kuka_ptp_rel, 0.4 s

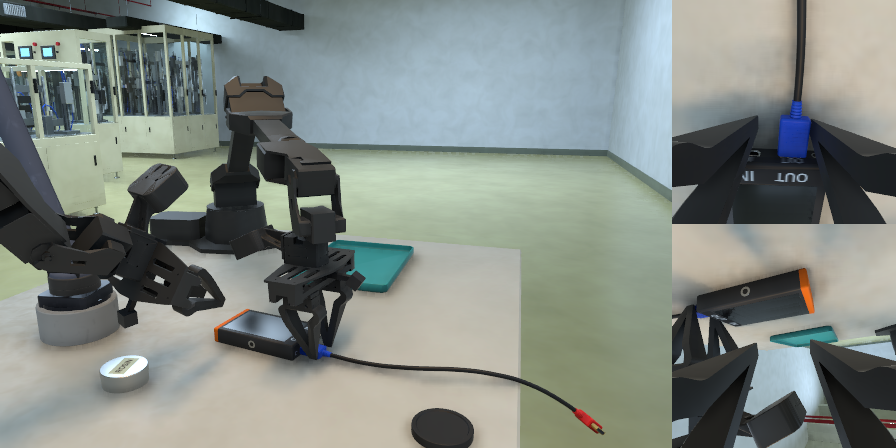R joints 79 7 134 45 -24 -29, 205 -40 80, 44 73 -52, -84 54 4, 37. L joints 61 49 53 0 77 -138, 336 -21 15, 2 -2 -100, -32 -95 1, 36. Camera 450 -603 309, -15 96 -24, 99 15 -1

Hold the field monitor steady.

R: PTP_REL {A1 0.66, A2 -5.29, A3 3.32, A4 5.15, A5 0.90, A6 -4.52}
L: PTP_REL {A1 -0.06, A2 -0.01, A3 -1.29, A4 0.08, A5 1.50, A6 -0.17}
